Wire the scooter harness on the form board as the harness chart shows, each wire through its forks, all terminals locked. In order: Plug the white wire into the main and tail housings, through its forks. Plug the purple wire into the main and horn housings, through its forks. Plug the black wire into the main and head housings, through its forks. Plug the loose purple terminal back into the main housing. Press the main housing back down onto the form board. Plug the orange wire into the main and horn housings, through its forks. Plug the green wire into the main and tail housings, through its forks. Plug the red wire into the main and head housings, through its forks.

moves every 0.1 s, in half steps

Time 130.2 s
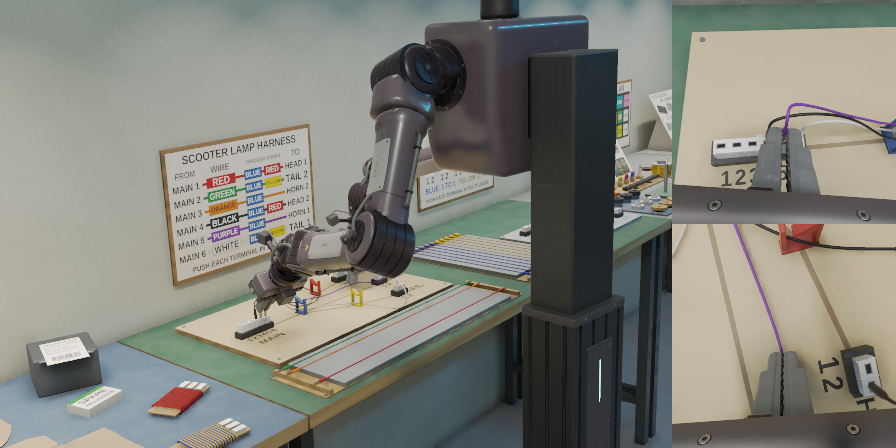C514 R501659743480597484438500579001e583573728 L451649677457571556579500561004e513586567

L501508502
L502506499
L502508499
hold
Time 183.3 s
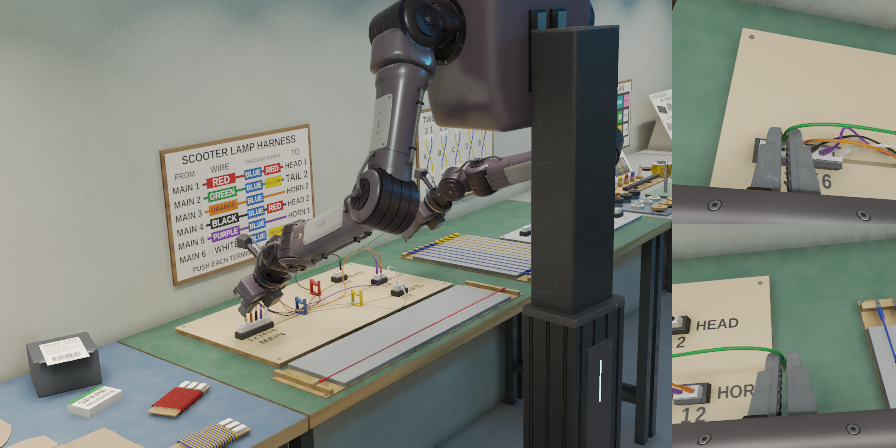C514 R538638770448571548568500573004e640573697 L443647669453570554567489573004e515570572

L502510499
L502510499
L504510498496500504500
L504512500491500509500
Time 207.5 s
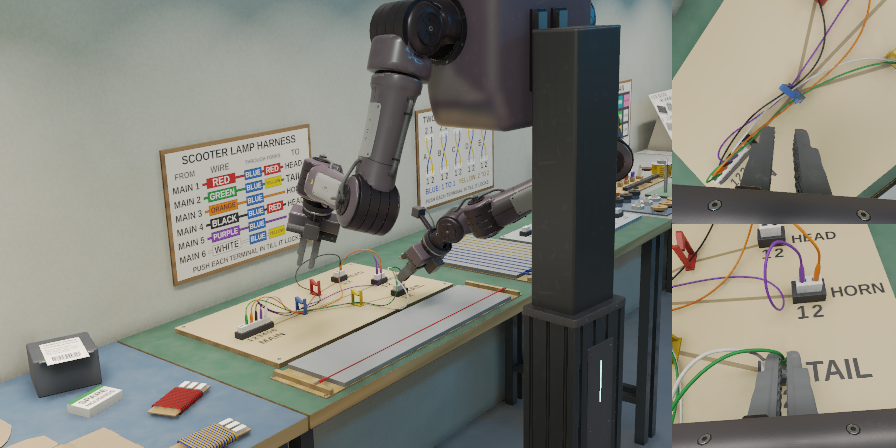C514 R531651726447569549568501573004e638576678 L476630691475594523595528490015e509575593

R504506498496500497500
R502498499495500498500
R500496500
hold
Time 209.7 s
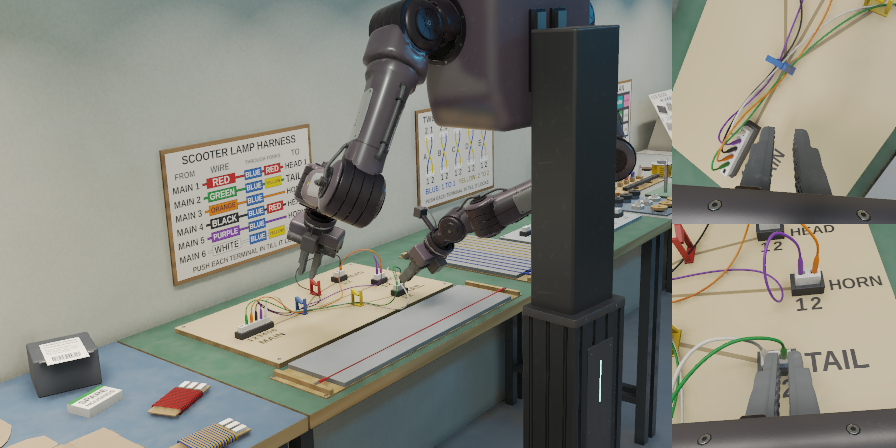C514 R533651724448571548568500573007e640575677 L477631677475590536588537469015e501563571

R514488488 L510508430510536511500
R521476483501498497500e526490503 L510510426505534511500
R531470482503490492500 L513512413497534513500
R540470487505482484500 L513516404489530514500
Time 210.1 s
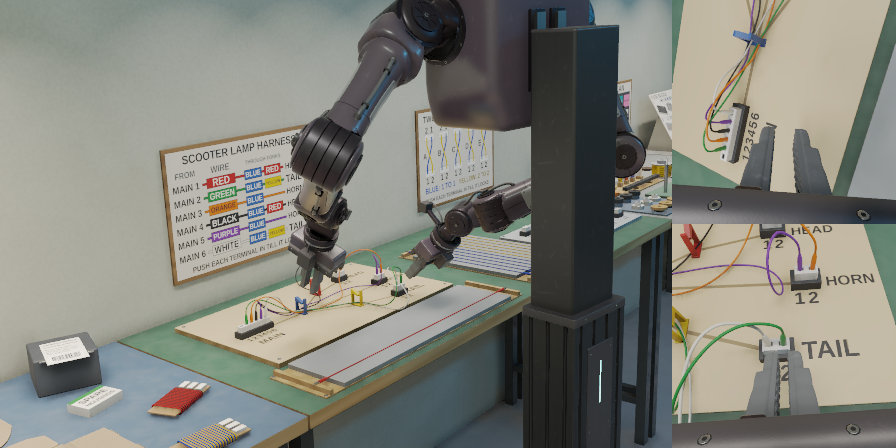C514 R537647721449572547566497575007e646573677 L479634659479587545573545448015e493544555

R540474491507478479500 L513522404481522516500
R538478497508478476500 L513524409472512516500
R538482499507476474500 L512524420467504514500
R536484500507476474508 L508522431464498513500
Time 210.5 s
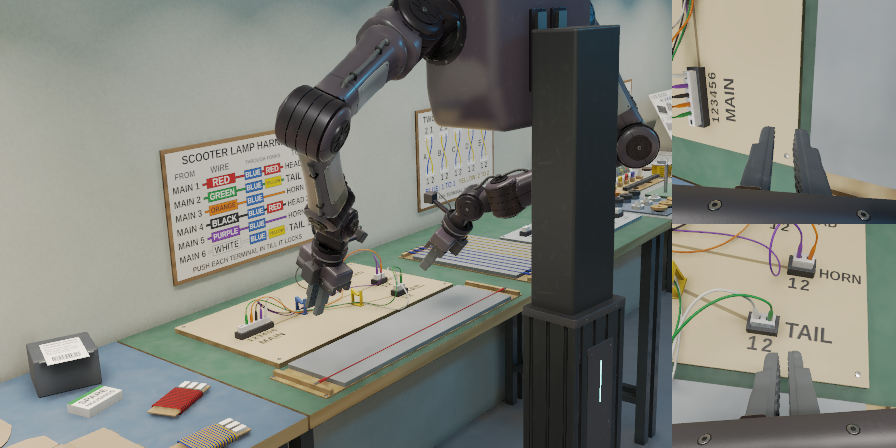C514 R546642719455578543550482585007e653569683 L481639640474591531561541432015e489534551

R536486500507476474500 L509522437464494513500
R533486499506476477500 L508520445464492513500
R533488499505476475500 L509518451464490513500
R534490501507478474500 L508516454466488512500
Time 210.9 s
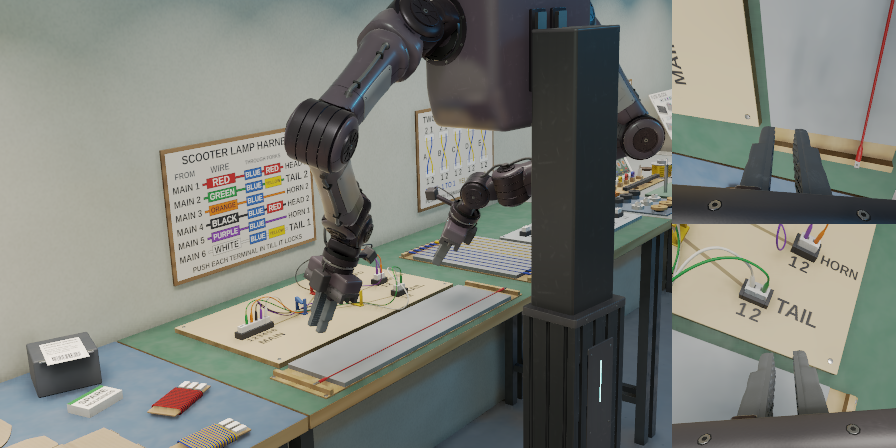C514 R553639719463584539528470591015e658566689 L483644627464593504562527426015e492540553

R534492501507478474500 L506518454466488512500
R533494499506478472500 L506518454466488512500
R532496502506478472500 L506518454466488512500
R531500500504480471500 L506518454466488512500
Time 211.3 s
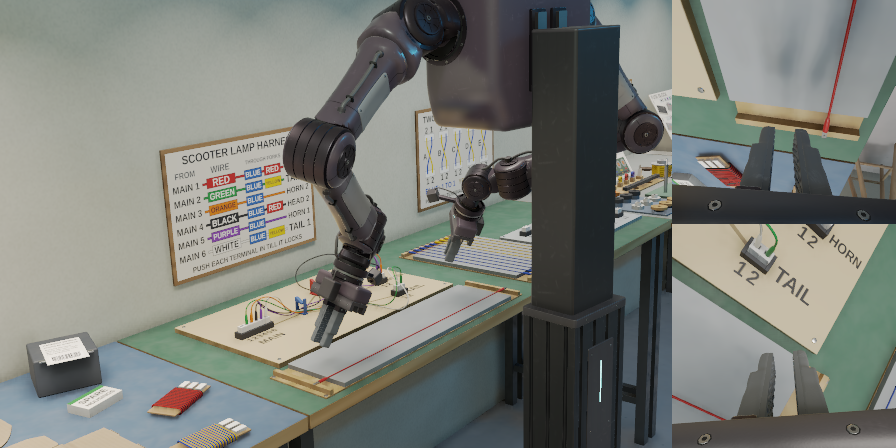C514 R559638719473588538508463592015e659563696 L484647618457588480566515426015e490547560

R533502499504480471500 L506518454466488512500
R533504499504480471500 L507516456468488512500
R530506498504482471500 L505514462473490509500
R531508500505482469500 L505510470479492506500
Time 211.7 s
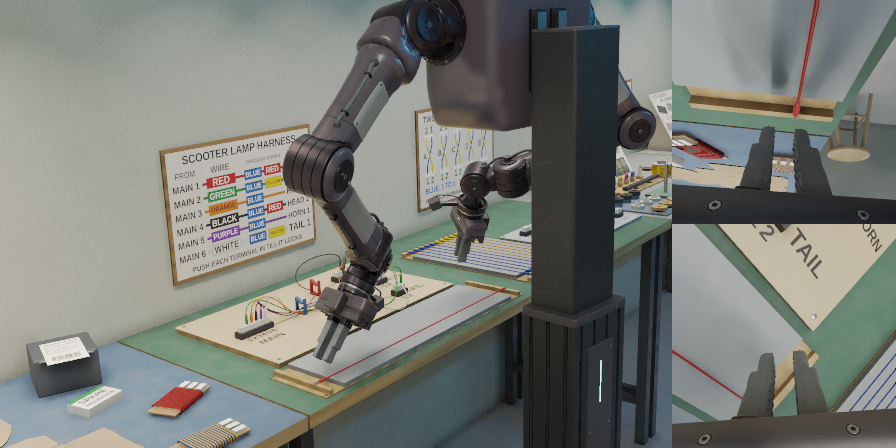C514 R567639719489592538483461590015e657562703 L485652608452574453572503431015e490554567

R530510498505482469500 L504506485487494504500
R530510498503484470500
R531512500502484468500 L501500497500500500500
R530514498502484468500
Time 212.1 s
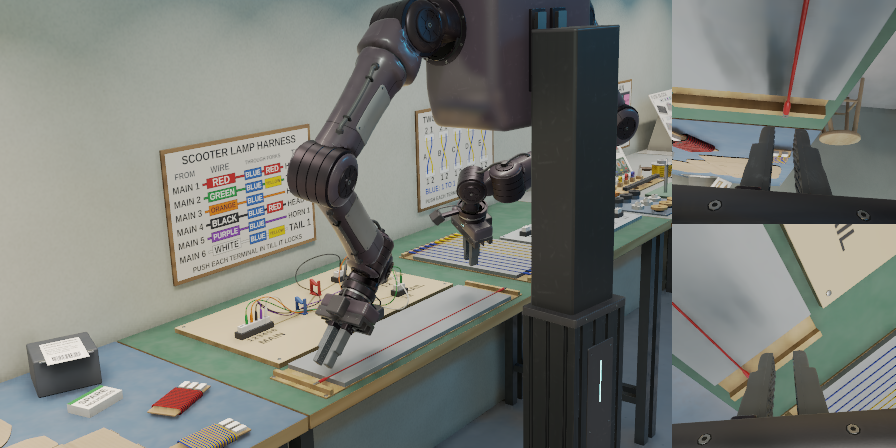C514 R573641720506592540462465586015e651561713 L485653606452571448574500432015e491556569

R530518498502486468500
R529518499502486468500
R529518499502486468500
R529518499502486468500
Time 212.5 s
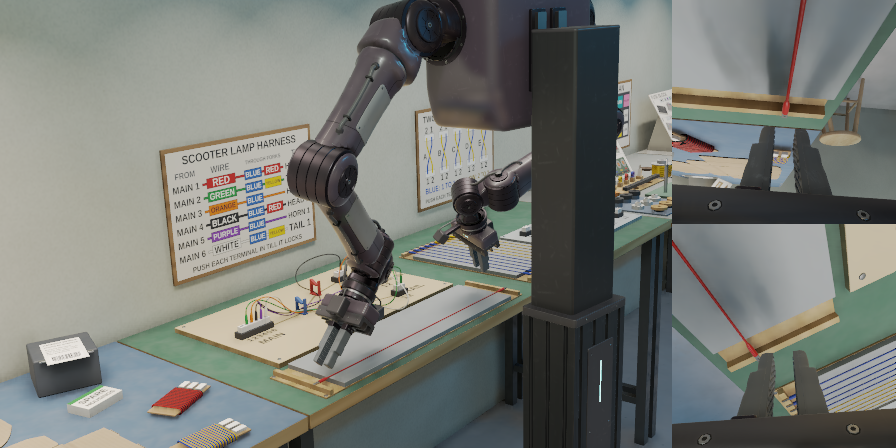C514 R580646720524587543445476580015e645562718 L485653606452571448573500432015e491556568

R530518498504486467500
R530518498504486467500 L502498499
R529520499502486468500
R528518497500486469500
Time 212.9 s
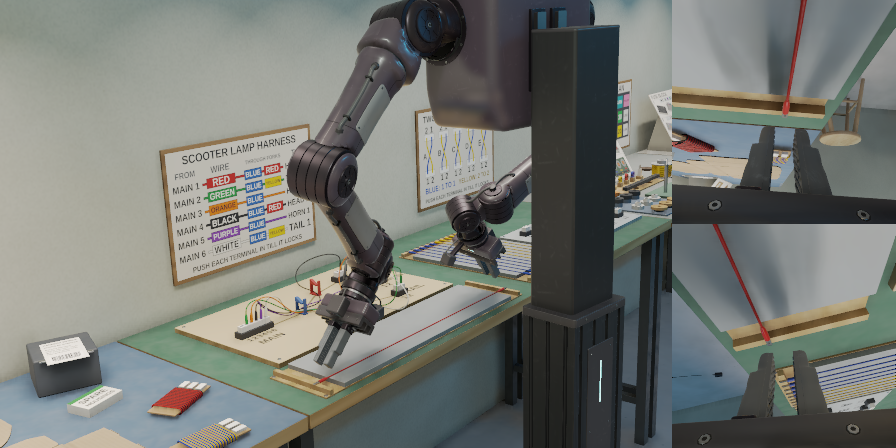C514 R586650720540578548432490573015e638565719 L485653606452571448573500432015e491556568

R524514499502488472500
R518510500502492481500
R511506499502496490500
hold
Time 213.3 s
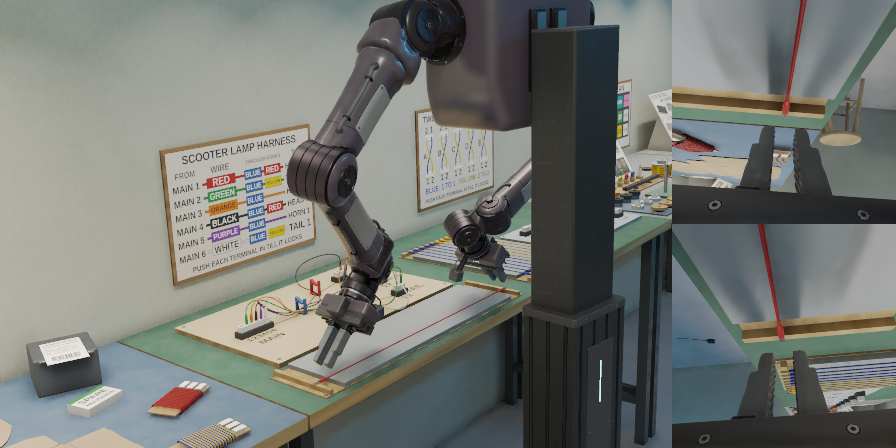C514 R590652720548571552427500568015e634566718 L485653606452571448573500432015e491556568

hold
hold
R504514498 L502514499
R504528500 L502528499
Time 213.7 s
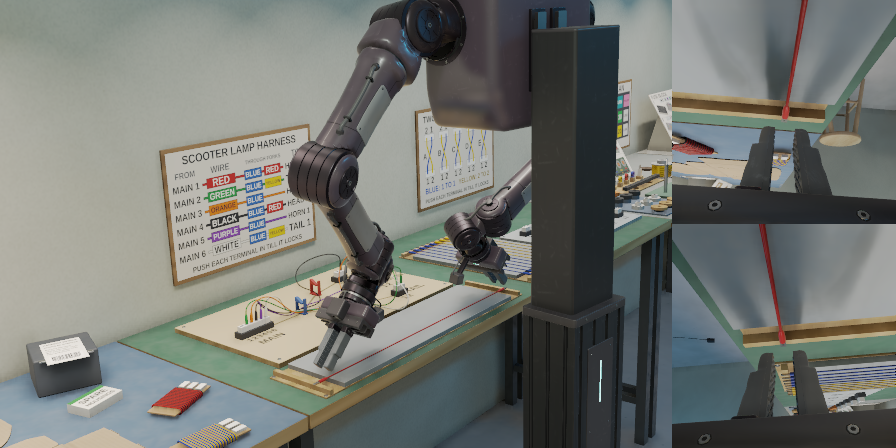C514 R590655720548571552427500568015e634567717 L485655606452571448573500432015e492557569

R502532499 L503530501
R501526497 L503526501
R502518499 L502518499
R500510500 L502508499
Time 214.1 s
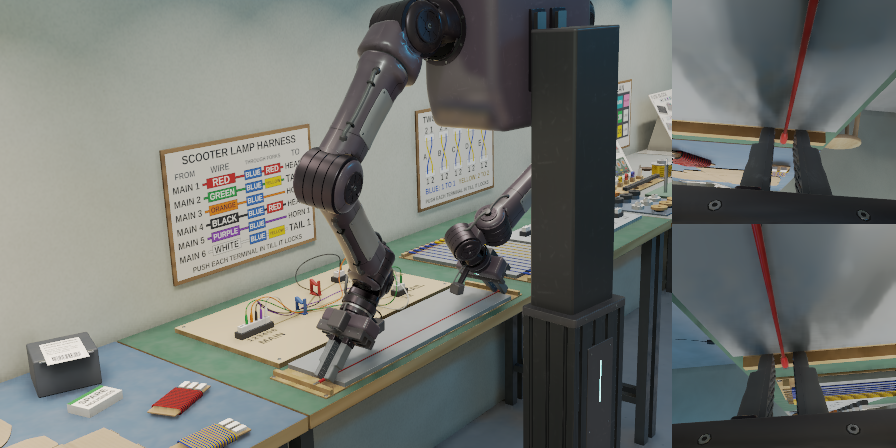C514 R590660720548571552427500568015e632569715 L485660606452571448574500432015e493560571

L502502499
hold
R502498499500500500485 L502500499500500500485
hold
hold
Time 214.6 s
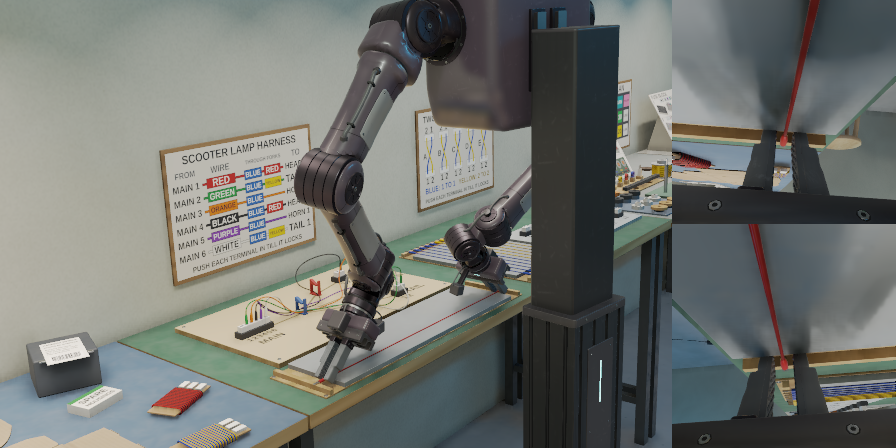C514 R590660720548571552427500568013e632569714 L485660606452571448574500432006e494560571

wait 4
R502500499
hold
hold
R502486499 L502484499
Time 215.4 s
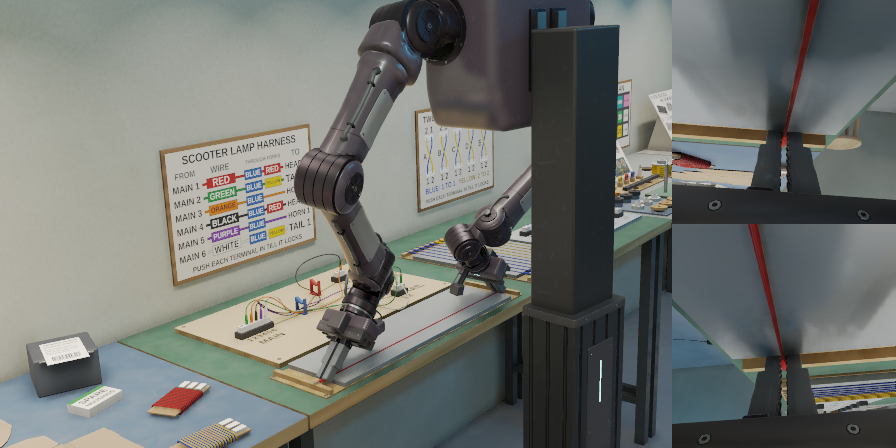C514 R590660720548571552427500568004e632569714 L485660606452571448573500432004e494560571

R500470500498500501500 L503468501503500501500
R495460503499500507500 L498460505508496503500
R490458507501502515500 L495458512516490505500
R487464513501502524500 L488462517525486505500
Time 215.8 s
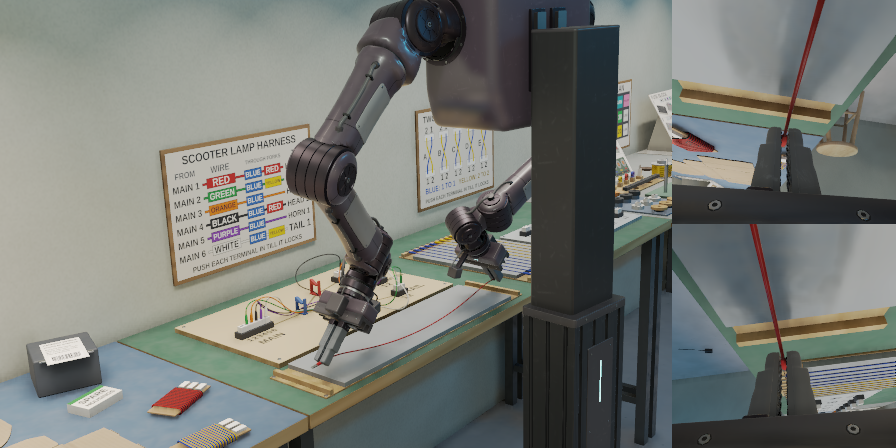C514 R588651721542575552427494568004e636565718 L484651608453574452577508436004e491555567

R484470517501502529500 L486470521530484507500
R482476518501502529500 L486476521531484509500
R480478519501502529500 L486478521533484508500
R480478519501502529500 L483480520532484506500
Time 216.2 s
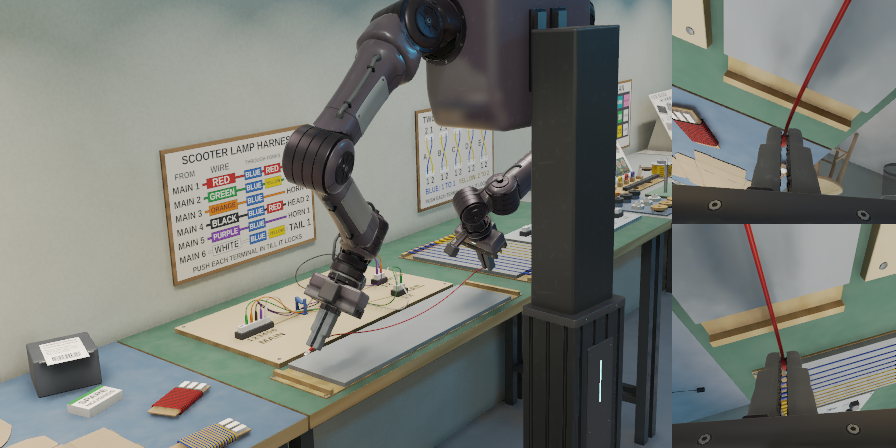C514 R584646725526582551432478569004e642559723 L480646613454582466583526451004e490549562

R480480519502502530500 L485480519532484506500
R482480518502502530500 L486480521533484508500
R482480518502502530500 L485480523533482508500
R480482519499502530500 L484482521531482509500
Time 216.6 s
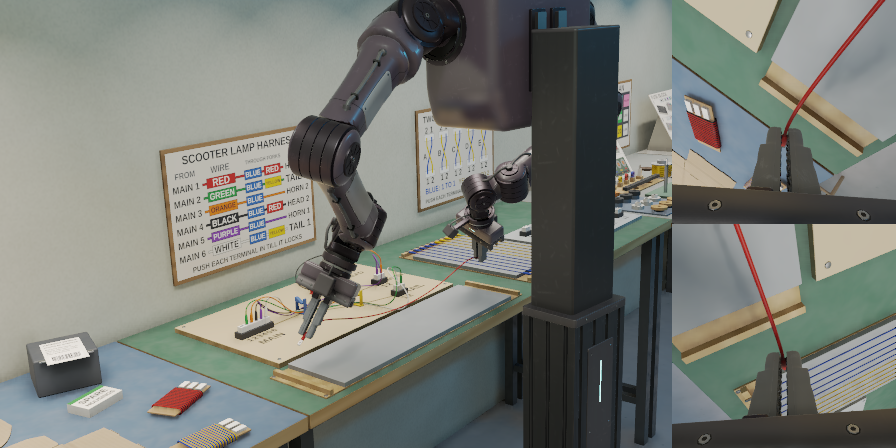C514 R579642729507585552440462570004e648553726 L477642618453586481587540471004e493545556

R480482519499502530500e530484494 L484482521531484509500
R482482518502504530500e529484495 L482480522533484508500
R480480519502504530500 L484482521532484506500
R478480520499504530500 L485484523532484506500
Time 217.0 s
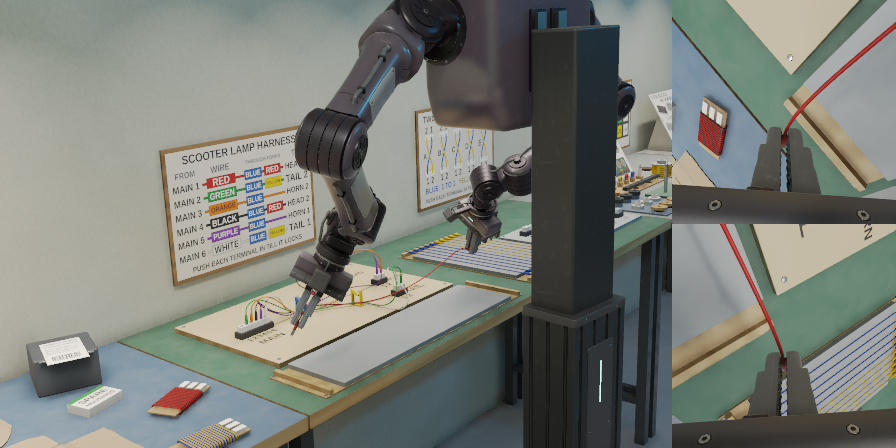C514 R575638733492585552450451572004e654550725 L473639622450587494587549490004e495542552

R479482521499506530500 L482484527532482506500
R478484522497508530500 L480484528534482505500
R473484522497508530500 L478484529533482504500
R474484524495510531500 L479486530533482504500
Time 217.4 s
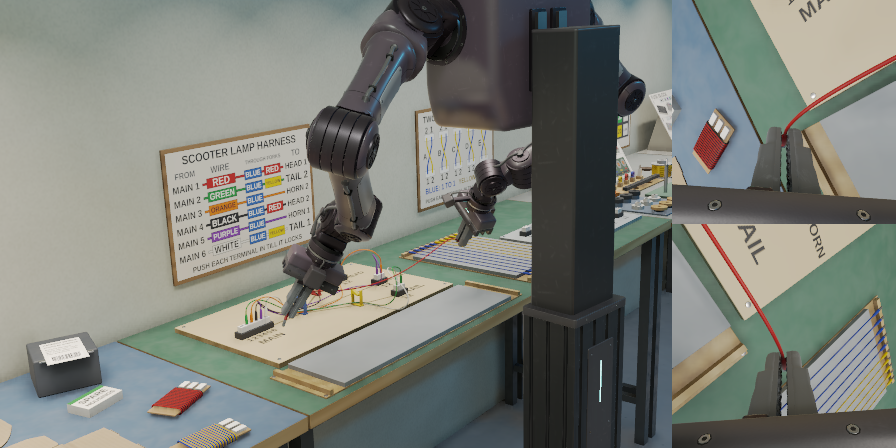C514 R569634739473582551469442576004e659546724 L468635629446584510584551518004e500542549

R472484525495512531500 L478488531532484502500
R470486526494516532500 L476488532532484502500
R471488528491518531500 L475490535531484500500
R469488527490518529500 L474492538532484497500
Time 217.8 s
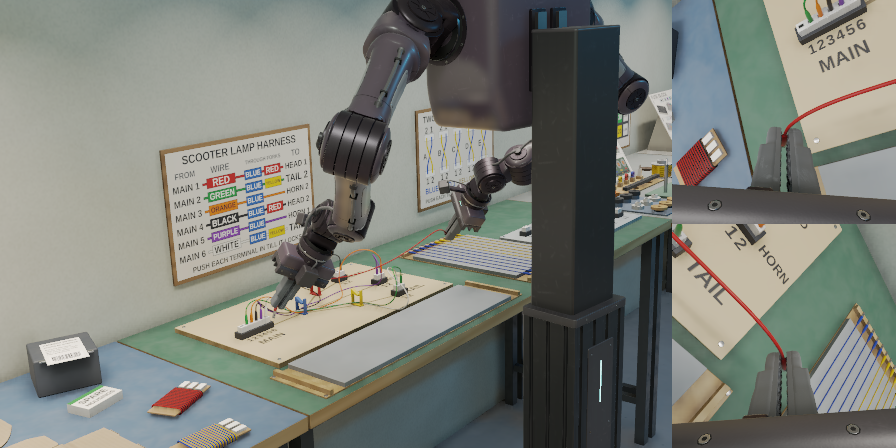C514 R562631745461577551493442581004e661545723 L462633637444580523580545540004e504544549

R468490529490520529500 L474494538530484496500
R468492529487520529500 L473498536526486494500
R469494527486522525500 L471500537526488494500
R469496527485524523500 L473502536525488492500
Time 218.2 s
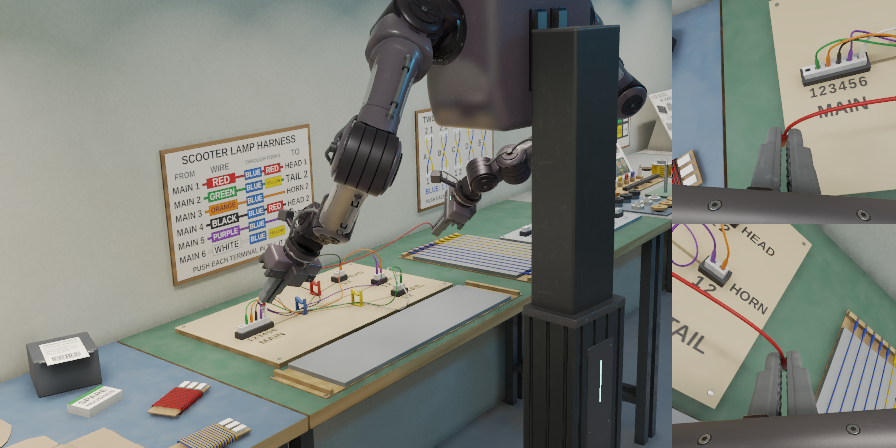C514 R554630752454573551518452586004e660548722 L456633646444576533576531557004e508548551

R469496527483524524500 L475502535522490491500
R469498527482524522500 L475502535520492490500
R469498527481524521500 L475504535520492490500
R469498527481524521500 L474506538520492490500
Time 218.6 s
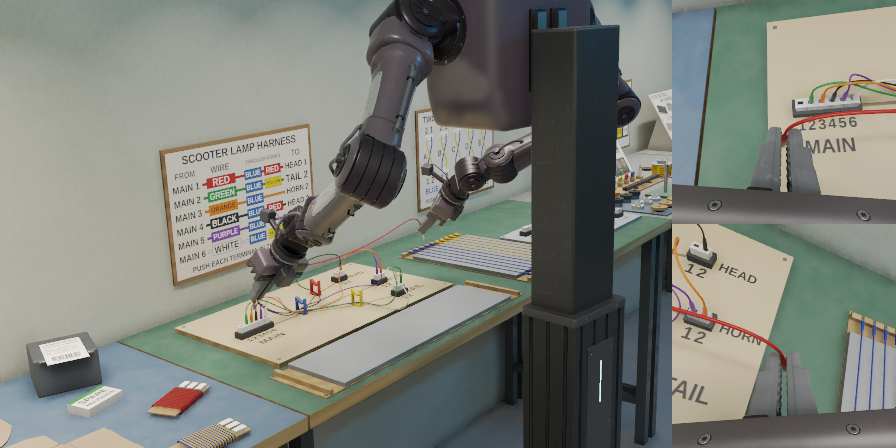C514 R547630758451572550541469586004e656552721 L450634654447575541574516566004e509554555

R470498529481524521500e477520498 L473504536519492488500
R469500527481524521500 L475506535519492488500
R469500527481524521500 L475508535520492490500
R470504526481524521500 L475510535520492490500
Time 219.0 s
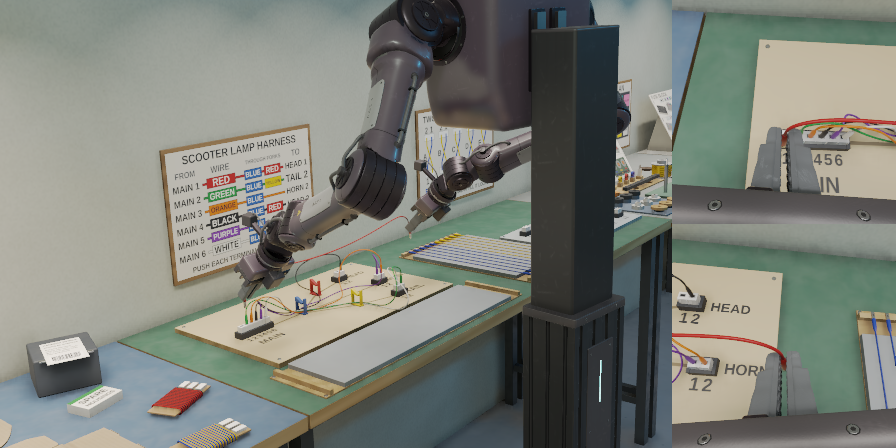C514 R540631764449571549560489579004e651557719 L444636662451572548570500571004e510560561

R472506525482522518500 L478514531518494491500
R481516516488514512500 L484524521513496494500
R490526507495506507500 L494532510505498497500
R498528501499502503500 L499532503502498499500
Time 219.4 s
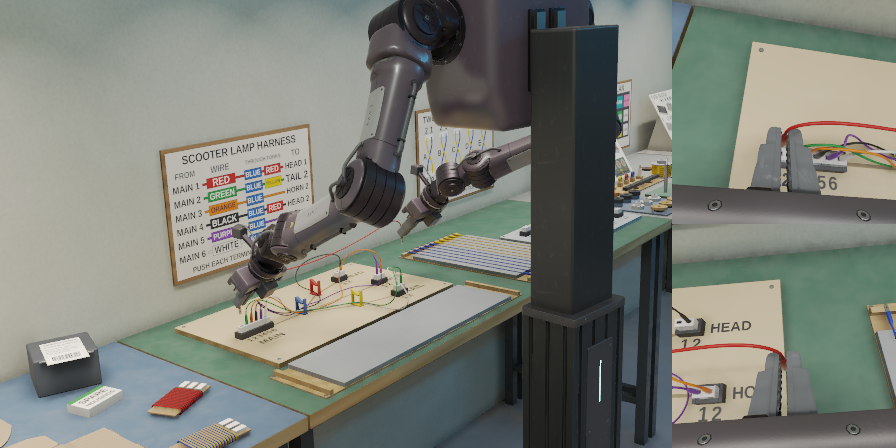C514 R536635768448571548568500574004e645562717 L440642667452570553568491573004e510565567

R502522499 L502526499
R504512498 L503514496
hold
hold
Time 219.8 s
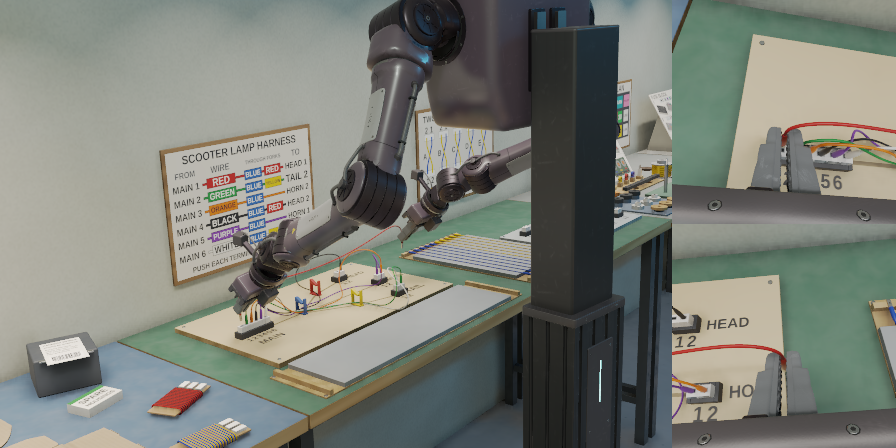C514 R536638768448571548568500574004e644563716 L441645667452570552568491573004e510566569

hold
hold
hold
L500506500502500499500
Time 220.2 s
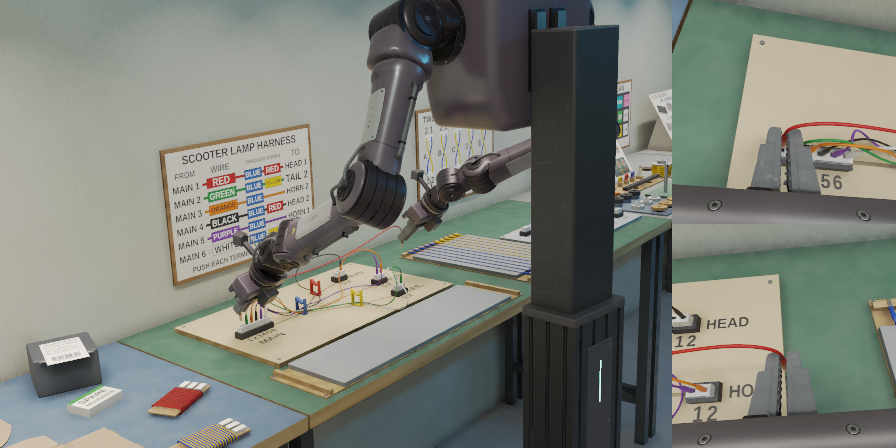C514 R536638768448571548568500574004e644563716 L440645667452570553568491573004e510566569

L500512500503500496500
L501514497
L501512497502500499500
L504510498
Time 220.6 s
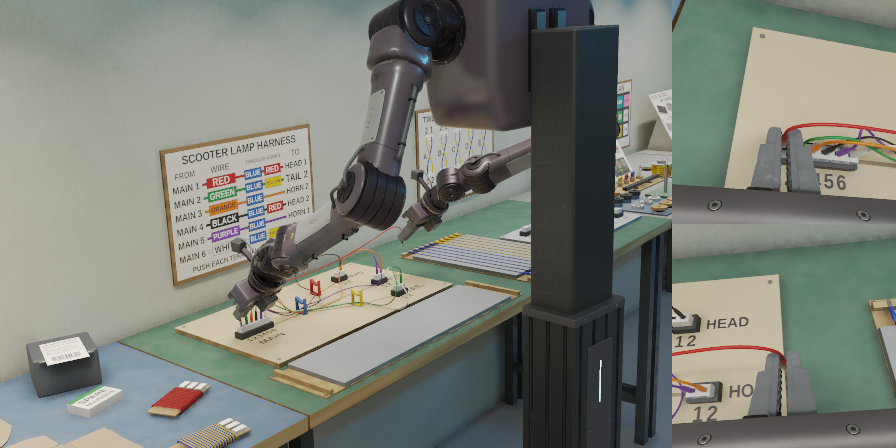C514 R536638768448571548568500574004e644563716 L440648666453570554567489573004e510567570

L502508499
L503510501496500504500
L504514500489500510500
L506522499487500511500
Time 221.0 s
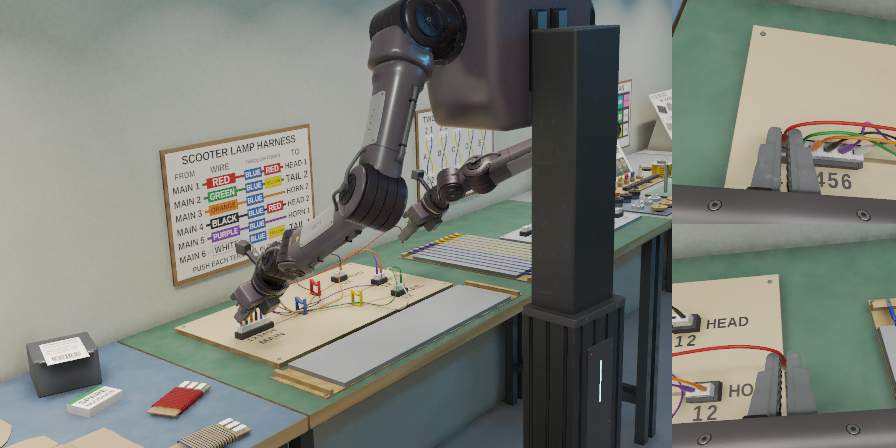C514 R536638768448571548568500574004e644563716 L441650667450570551568494573004e510568572

L508528498490500507500
L507526496
hold
L503506496
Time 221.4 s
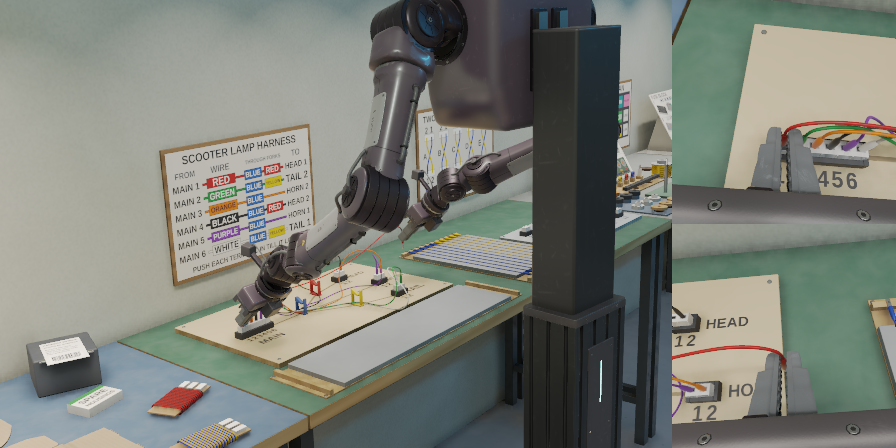C514 R536638768448571548568500574004e644563716 L441651667447569549568499574004e511569573

L501496497499502494500
L499494498
hold
hold
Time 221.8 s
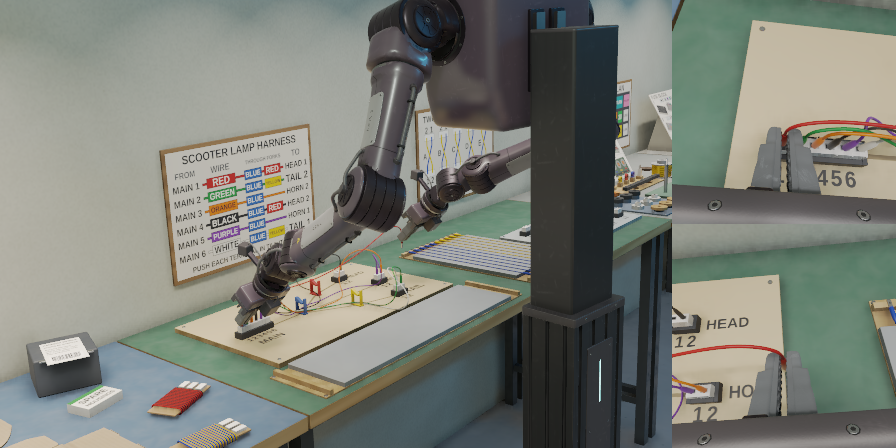C514 R536638768448571548568500574004e644563716 L441651667450571549568498573004e510568572

hold
hold
L502498499499500503500
L502500499497500504510
L499500498499500503504
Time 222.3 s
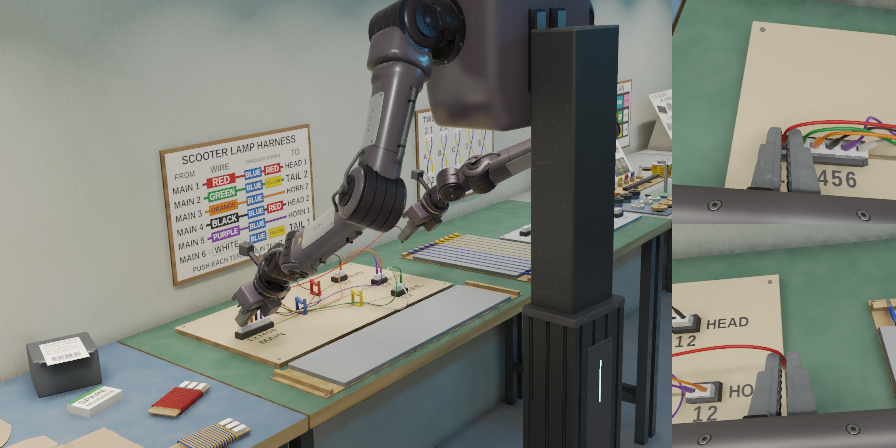C514 R536638768448571548568500574004e644563716 L441651667449571548568499573004e510568573

hold
hold
L504500500500500500500
hold
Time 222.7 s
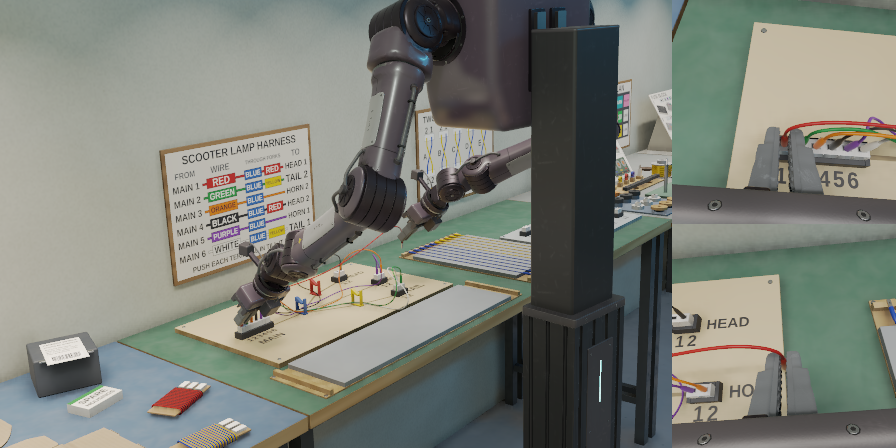C514 R536638768448571548568500574004e644563716 L441651667449571548568499573007e511568573

L502500499
hold
hold
hold
L504500496
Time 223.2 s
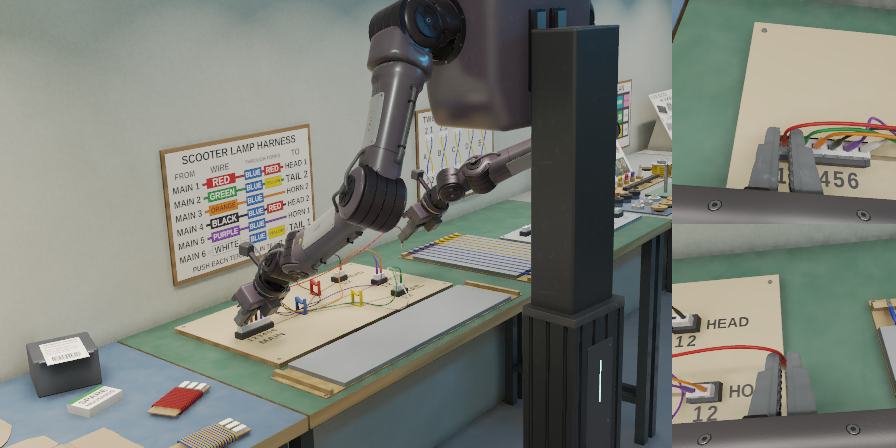C514 R536638768448571548568500574004e644563716 L441651667448571548568500573007e511568573

L508500494
L509500491
L509498491
L509498491
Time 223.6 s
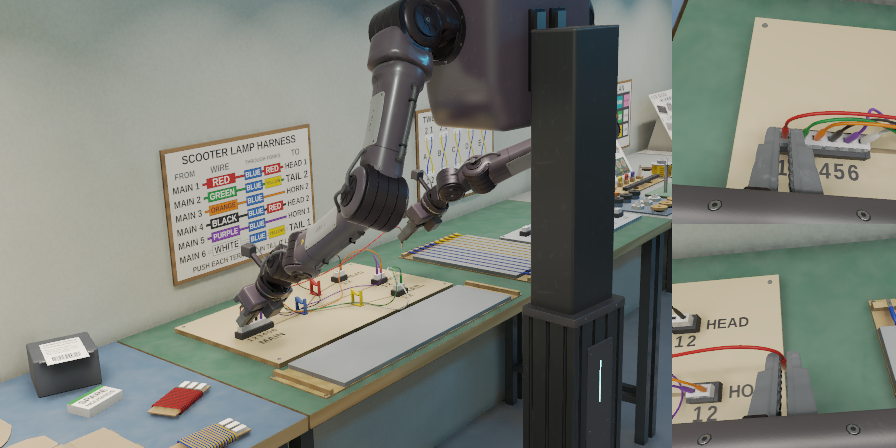C514 R536638768448571548568500574004e644563716 L442652665449571548568500573007e511568571

L511496490
L515486486
L521474485497500499500
L533462504492500493500
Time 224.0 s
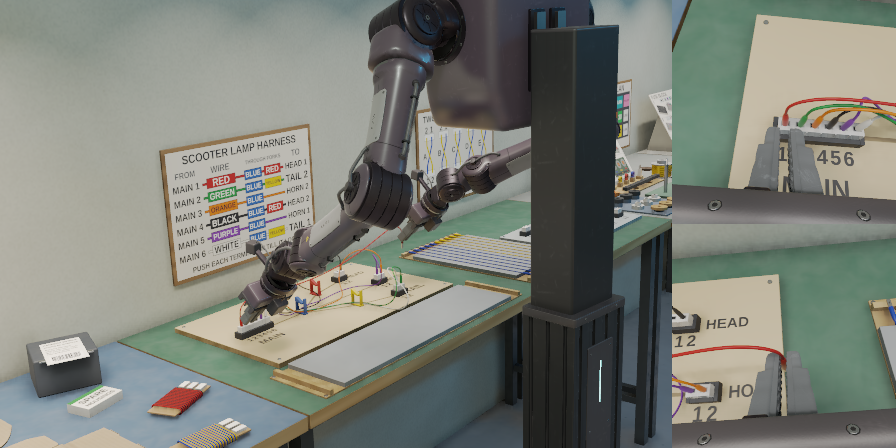C514 R536638768448571548568500574004e644563716 L445649663449571548568500573007e513566568

L544454525486500485500
R503500501 L549454549480500478500
R504502503 L552460568477500476493
R504506504 L552474582479500475500e493542584
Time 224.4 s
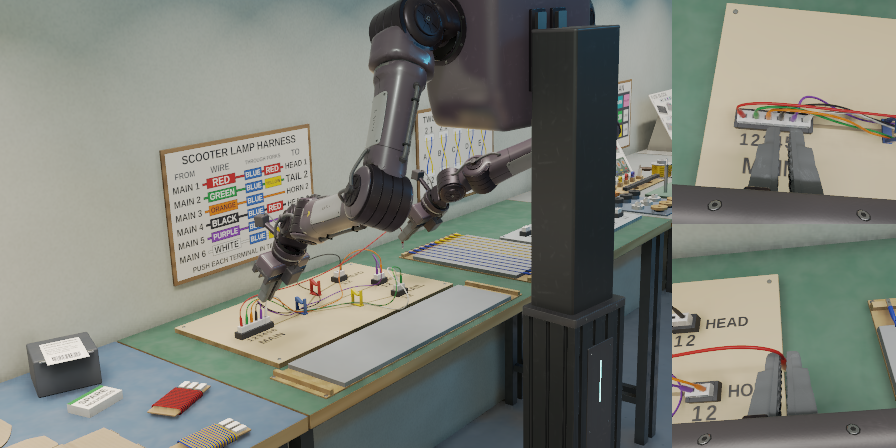C514 R536638768448571548568500574004e644563716 L454641670458582539568500573007e513569573

R507510505 L551488589480500478500
R507514505 L550500591482500482500
R506514504 L545510587486500485500
R501512497 L530528556492500488500
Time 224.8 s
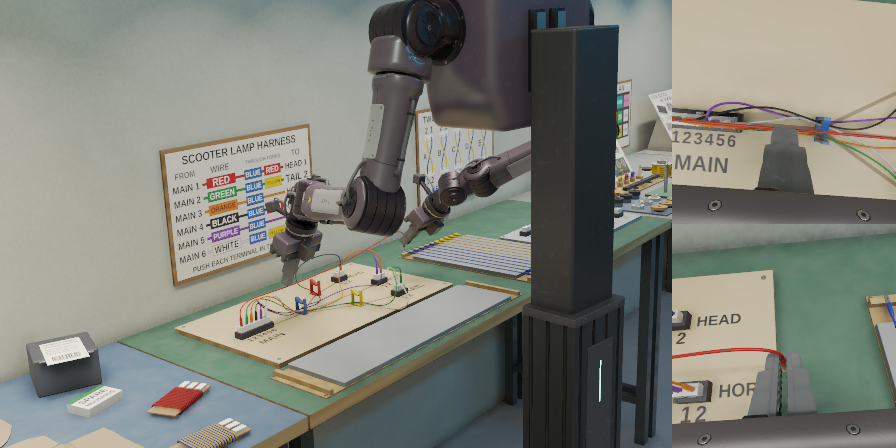C514 R537641769448571548568500574004e644564716 L466640692473593525568500573000e512576594

R495508489 L514542524
R491506487 L504548504499500498500
R490506485 L501548497
R490504485 L504544494
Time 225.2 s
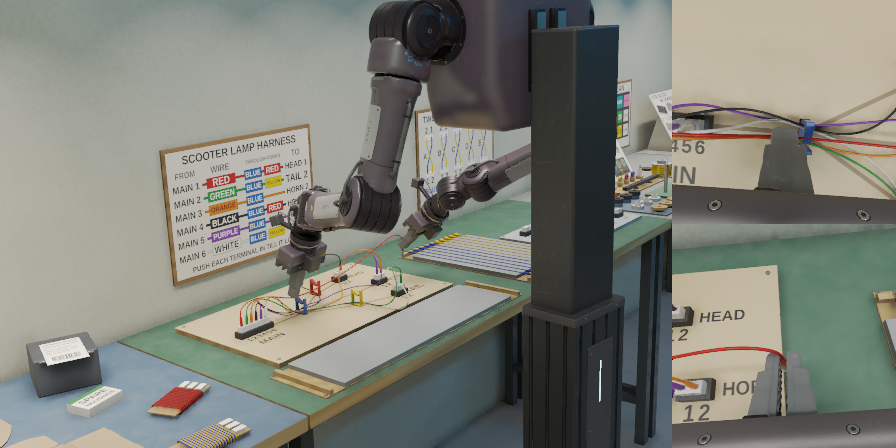C514 R536643767448571548568500574004e642565715 L468650696475594523568500574000e510577600

R489504487 L505534493
R490502489 L509522491
R492498488 L511514490
R490496485 L507512492
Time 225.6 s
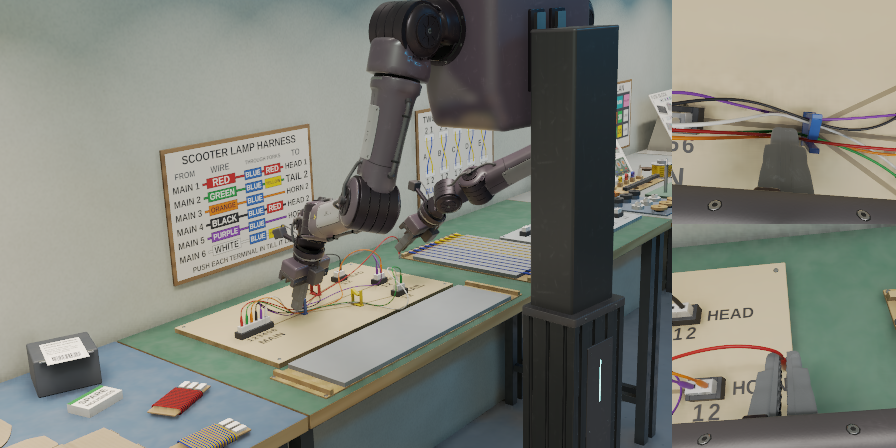C514 R534644765448571548568500574004e641566714 L469656694475594523568500573000e510577599

R488496486 L501514497
R488484495 L496512504
R487470506 L489508510
R484454517501502502500e495492518 L486502512
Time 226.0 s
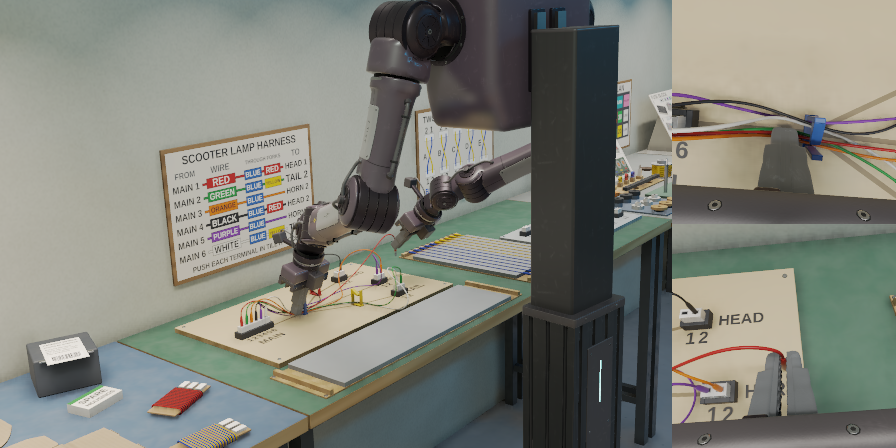C514 R531641764448571548568500574004e640566714 L468659695475594523568500574000e510577602

R474444520502500504500 L487500511
R455432522504500504500
R436426523508500507500 L497500499
R421438530510500511500 L499500498
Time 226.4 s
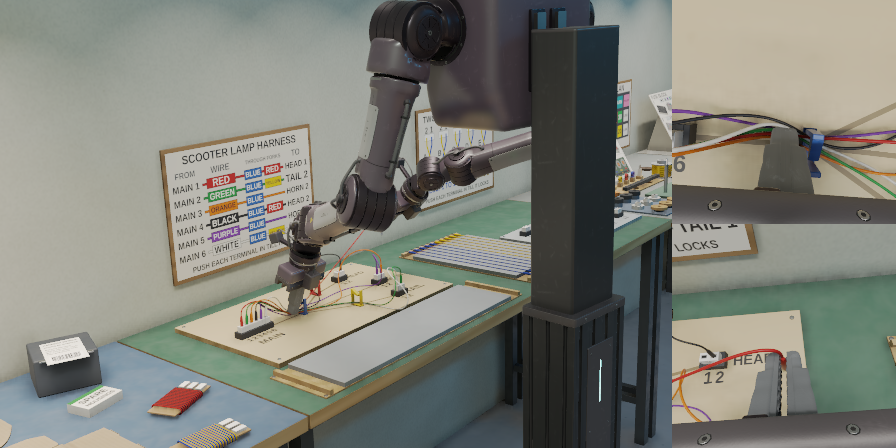C514 R521627769445567550568500573004e635566718 L467659697475594523568500573000e509577604

R412458539513500513500
R409482545514500515500 L499498498
R412502548514500515500 L499492498
R438522537510500511500 L503472496
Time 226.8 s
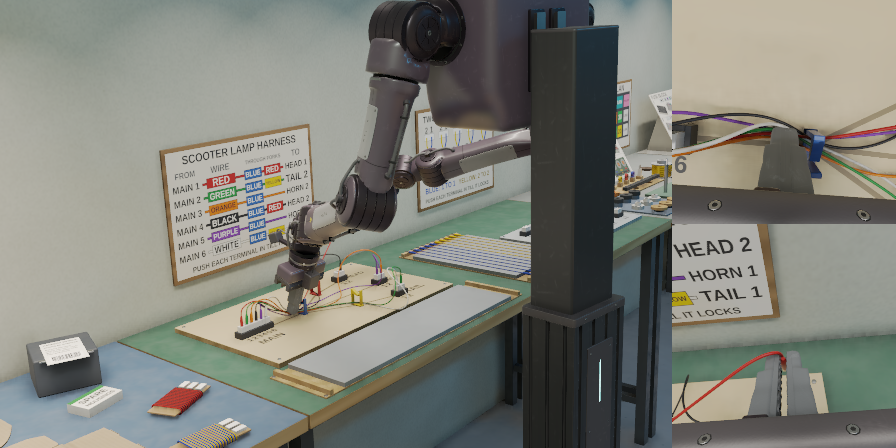C514 R501622780439556556568500574004e618568720 L466658697475594523568500573000e509577603

R468534525505500506500 L505452497
R491538513 L511444508
R504534507e474496502 L517446525
R506526504 L525458555
